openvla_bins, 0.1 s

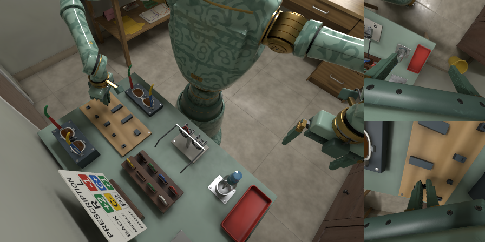R -315 -86 835, -14 48 87, -23 84 -50, 9. L 319 78 497, -6 50 86, 85 48 -22, 110. Base. Camera 759, 6 -50 -86

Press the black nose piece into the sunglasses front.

131 127 127 127 135 106 0 128 128 128 128 128 128 255 128 128 128
